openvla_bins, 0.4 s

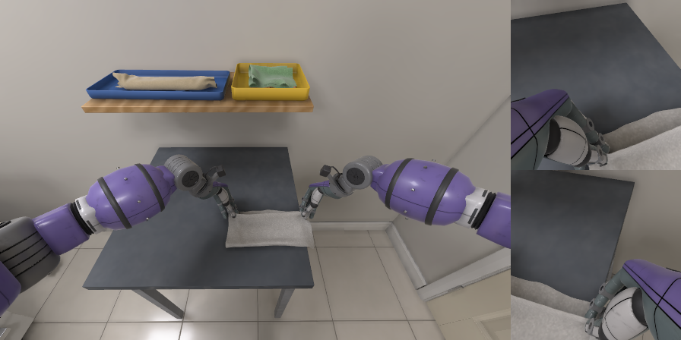R 153 133 613, -44 86 27, -1 -31 95, 0, tips 17 44 123, 22 54 125, 4 49 125, -12 47 122. L -70 133 613, 44 85 28, 0 31 -95, 0, tips 16 -43 126, 23 -51 126, 4 -49 126, -13 -47 122. Base. Head 0 45. Camera 560, 0 -71 -70

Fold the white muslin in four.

128 129 133 123 129 127 0 128 128 128 128 128 128 128 128 128 128 128 128 128 128 132 124 127 129 0 128 128 128 128 128 128 128 128 128 128 128 128 128 128 128 128 128
